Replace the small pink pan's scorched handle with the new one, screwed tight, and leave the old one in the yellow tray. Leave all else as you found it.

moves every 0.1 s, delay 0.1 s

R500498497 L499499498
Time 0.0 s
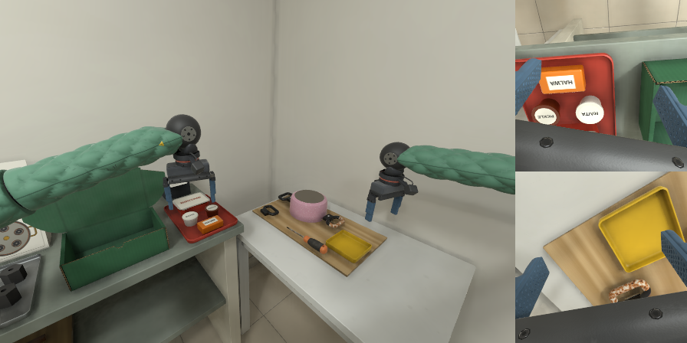C521 R610605406500600500406500465110e679543300 L454582389500600500406500465110e358557312 E479521

R500497498 L499498498
R500495498e500513506 L500495499e505499504
R500491497e500508506 L500491499e505495504
R500487497e500504506 L500487498e504491503
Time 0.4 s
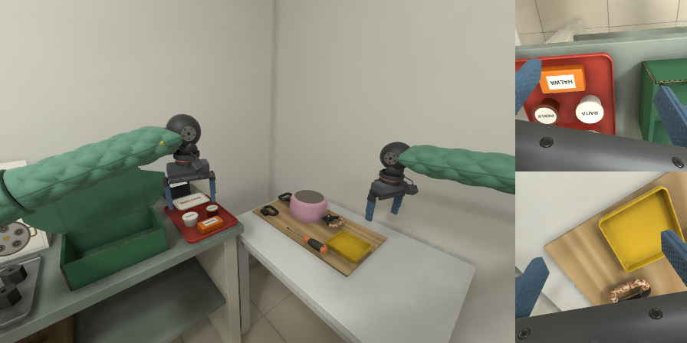C521 R610605406500600500406500465110e679543300 L454582389500600500406500465110e358558312 E479521

R500484497e500502506 L499485498e504488503
R500481497e500500506 L499482499e504485503
R500478498e500497506 L499478499e504482504
R500475498e500494507 L500475498e505479504
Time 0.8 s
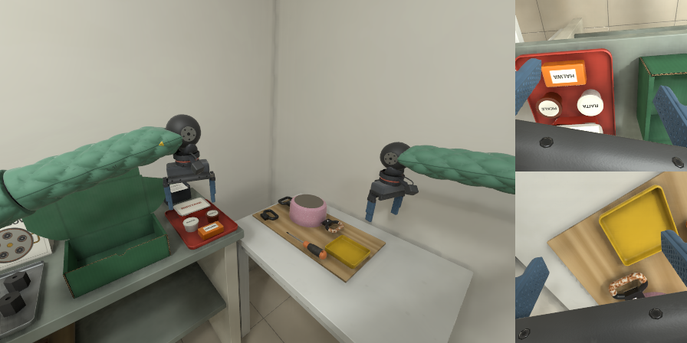C521 R610605406500600500406500465110e679544300 L454582389500600500407500465110e358558312 E479521

R500473497e500494506 L500474498e505478504
R500469497e500493506 L499470499e505476504
R500472497e500494506 L499472499e505478504
R500475497e500495507 L500475498e505480504
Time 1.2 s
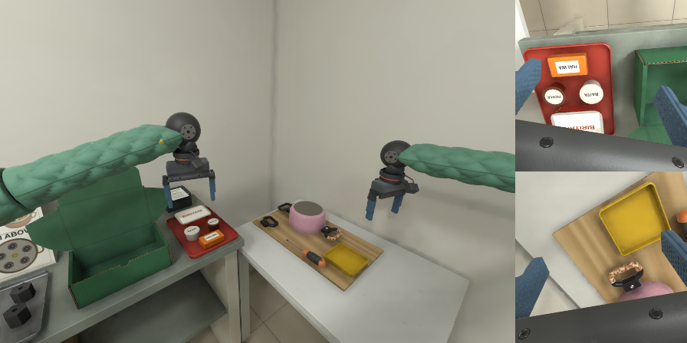C521 R610603406500600500406500465110e679544300 L454580389500600500407500465110e358558312 E479521

R500477498e500495507 L500477498e504480504
R500476498e500494507 L499476499e504480504
R500475497e500494506 L499476499e504480504
R500475497e500493506 L500476498e505479504
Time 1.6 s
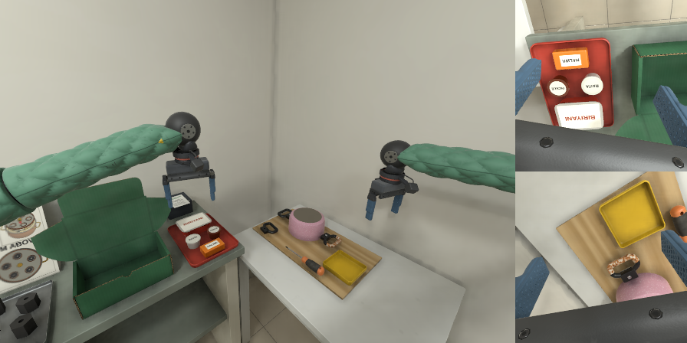C521 R610603406500600500406500465110e679544300 L454580389500600500407500465110e358558311 E479521

R500475497e500494506 L500476498e505479504
R500476497e500496506 L499477498e505480504
R500480497e500498507 L499481498e504484504
R500479497e500497507 L499479499e505483504
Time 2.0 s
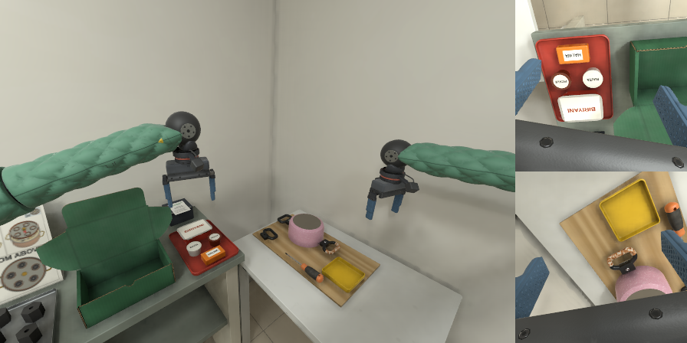C521 R610603406500600500406500465110e679543300 L454580389500600500406500465110e358557311 E479521

R500477497e500495506 L499476499e505480504
R500478497e500497506 L500478498e505481504
R500479496e500499507 L500479498e505483504
R500477496e500497507 L499478498e505482504
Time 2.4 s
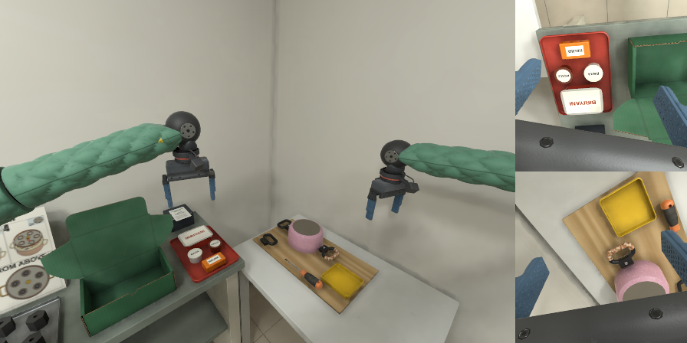C521 R610603406500600500406500465110e679543299 L454580389500600500406500465110e358557311 E479521

R500474497e500495507 L499475498e505480504
R500476497e500495507 L499477498e505480504
R500477497e500496507 L500478498e505480504
R500476497e500497508 L500476498e505480504
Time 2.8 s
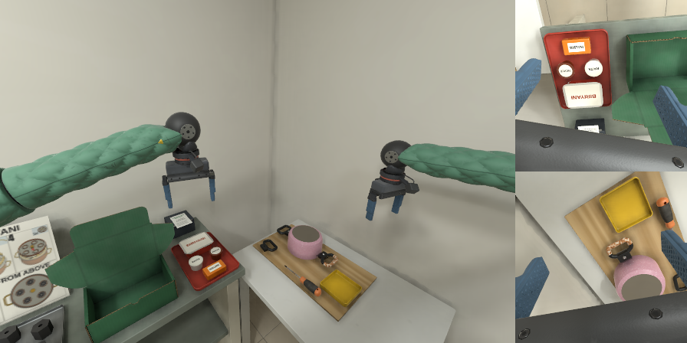C521 R610604406500600500406500465110e679543299 L454581389500600500406500465110e358558311 E479521

R500475497e500496507 L499475499e505479504
R500475497e500496507 L499476499e505480504
R500476497e500496508 L499476498e505480504
R500476497e500497508 L500476498e505480504
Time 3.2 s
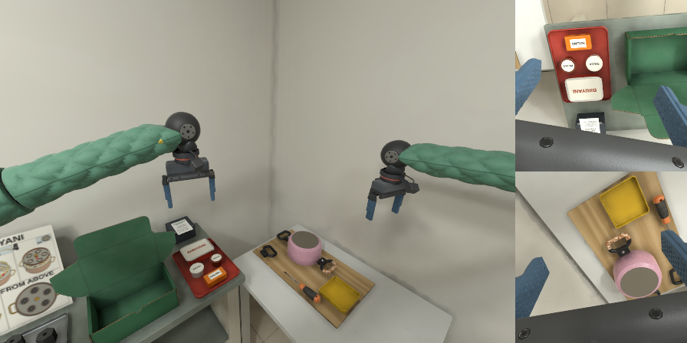C521 R610603406500600500406500465110e679543299 L454580389500600500406500465110e358558311 E479521

R500475497e500497508 L499475498e505479504
R500474497e500496507 L499475498e505479504
R500477496e500497507 L499478498e505481504
R500477496e500498508 L500478498e506481505
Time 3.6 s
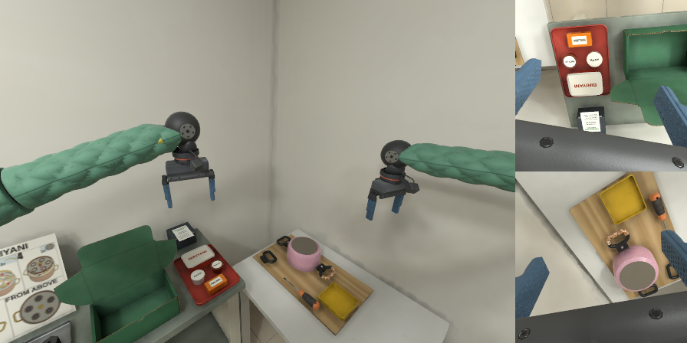C521 R610603406500600500406500465110e679543299 L454580389500600500406500465110e358558311 E479521

R500477497e500498508 L500477498e506480505
R500475497e499497508 L499475498e505478505
R500478496e500499508 L499478498e505482504
R500479496e500499508 L499480498e506483505
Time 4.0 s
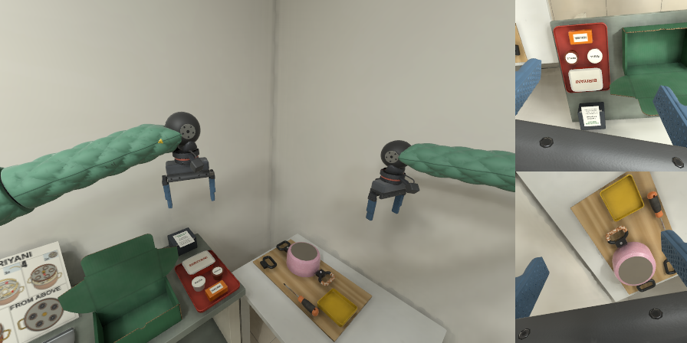C521 R610603406500600499406500465110e679542299 L454580389500600500406500465110e358557311 E479521

R499481497e500498509 L500482498e505483505
R500483497e499501509 L499483499e505484504
R500487496e500507508 L499487498e505489504
R500489497e500512508 L499490498e506494505
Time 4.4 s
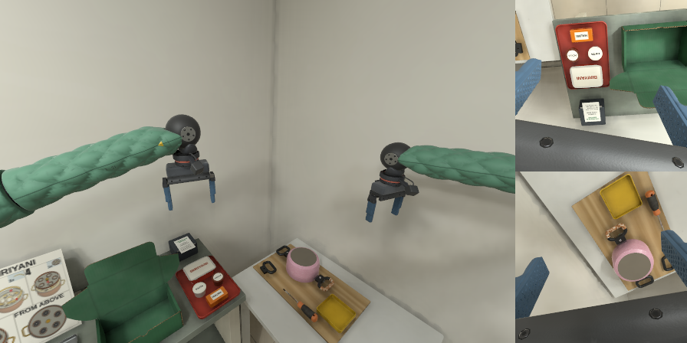C521 R610605406500600499406500465110e679542299 L454582389500600500406500465110e358558311 E479521

R500492497 L500493498
hold
hold
hold
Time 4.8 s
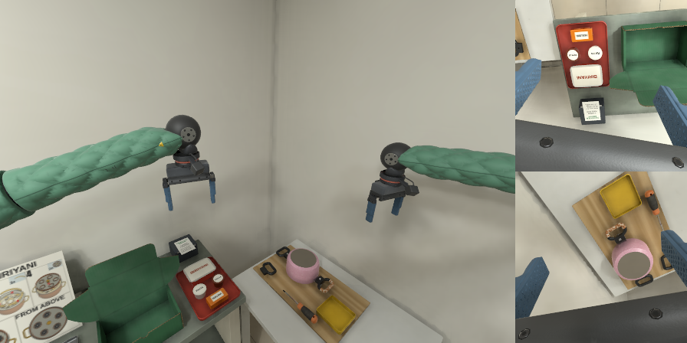C521 R610605406500600499406500465110e679541299 L454582389500600500406500465110e358558311 E479521

hold
R497506495500500500460
R495517492500500500460
R492534489501500500460
R489547486501499500460
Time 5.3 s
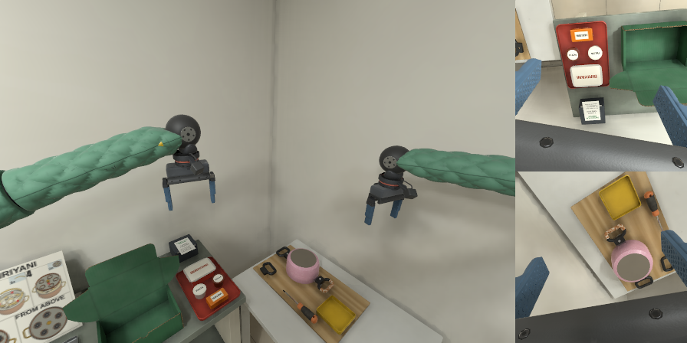C521 R609609405500600499406499465102e679541299 L454582388500600500406500465110e358557311 E479521

R486558483500499500472
R485561483500500500500
R485561483
R486559483
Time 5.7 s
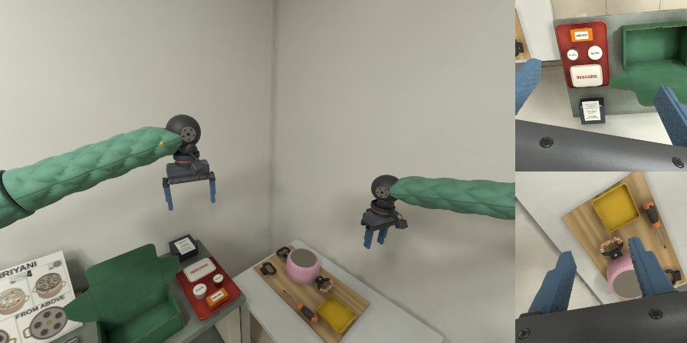C521 R604633399500600499406500465052e679548301 L454582389500600500406500465110e358557311 E479521

R483556483 L499498498
R477551483
R466536485
R453521486
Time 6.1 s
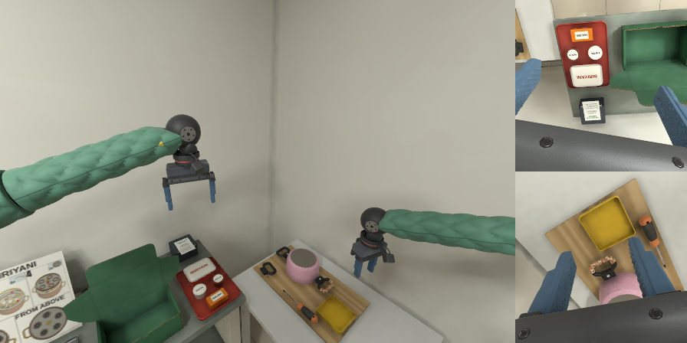C521 R597656393500600499406499465052e679565304 L454582389500600500406500465110e358557311 E479521

R443508487
R437502488
R434498489
R435497489
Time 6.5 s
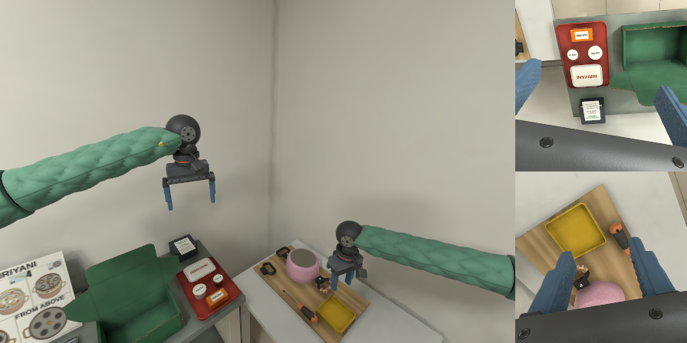C521 R573665388500600500406500465052e671598309 L454582389500600500406500465110e358557311 E479521

R437498488
R443499489
R456499491
R474498494
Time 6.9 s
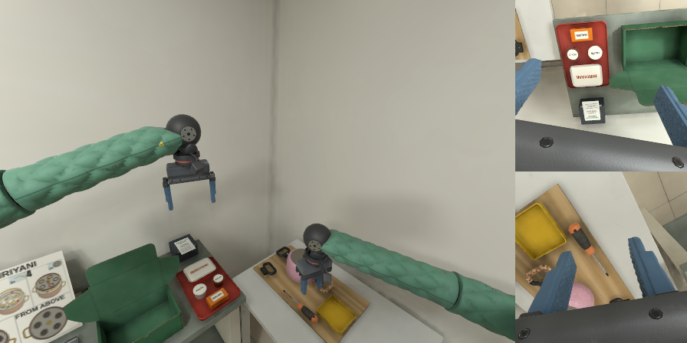C521 R546665384500600500406500465052e654623320 L454582388500600500407500465110e359557311 E479521

R488498496
hold
hold
hold
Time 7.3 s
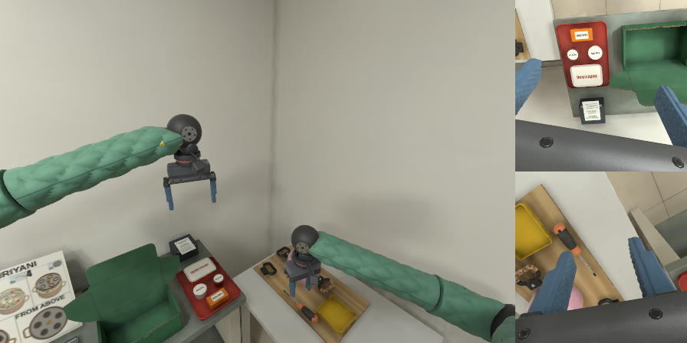C521 R539664382500600500406500465052e649628322 L455582388500600500406500465110e359557311 E479521

hold
R498498499
B501499497
B505495489
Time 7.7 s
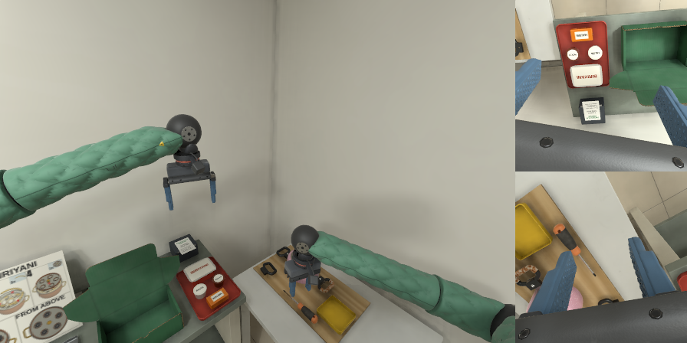C521 R539664383500600500406500465052e649628323 L454582389500600500406500465110e359557311 E479521

B510490477
B514484466
R503501501 B518479455
B522475446
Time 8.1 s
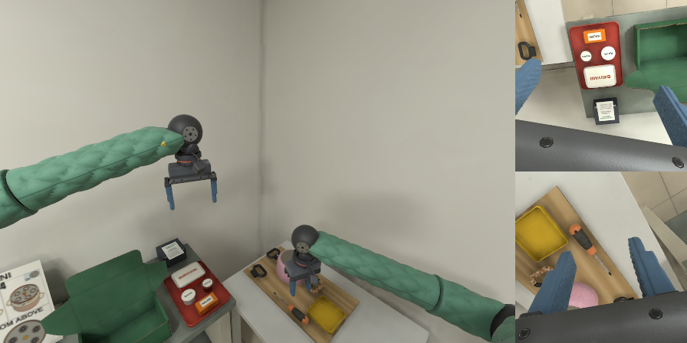C521 R540664384500600500406500465052e653628323 L455582389500600500406500465110e364557317 E479521

B525472439
B526469434
B527468432
B528467429
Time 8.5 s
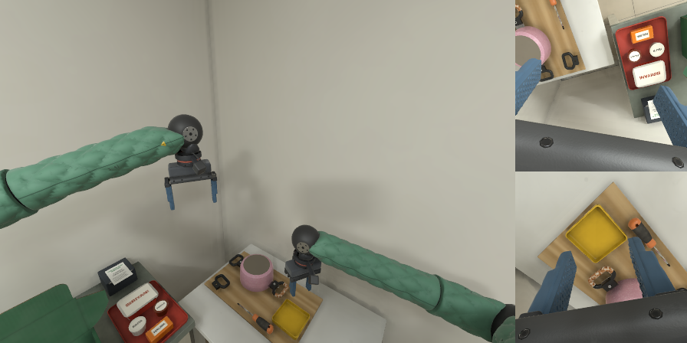C521 R540665383500600499406499465052e653627320 L455582389500600500406500465110e364557316 E479521

B526469434
B525471437
B522474443
B519478452
